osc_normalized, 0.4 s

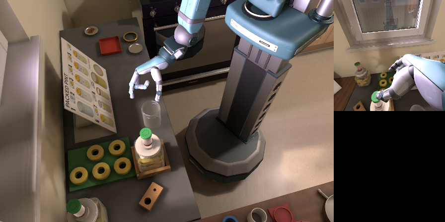R 591 -26 1154, 54 46 -71, 64 -77 0, 47, tips 15 4 124, 15 89 126, 6 44 74. Base. Camera 868 432 1828, -36 -44 -82, -76 65 -2

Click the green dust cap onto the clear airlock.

done
